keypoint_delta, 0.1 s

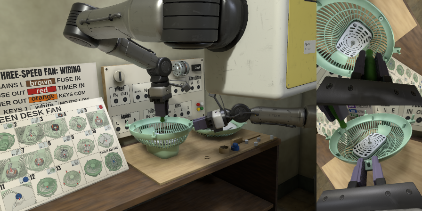R 137 298 1027, -95 26 18, 19 0 98, 16. L 0 232 990, 0 100 0, -40 0 -92, 19. Base. Camera 431, -1 20 98, 100 6 0

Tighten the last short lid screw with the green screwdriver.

R499500500502500508499500494 L500500501520500506481500496
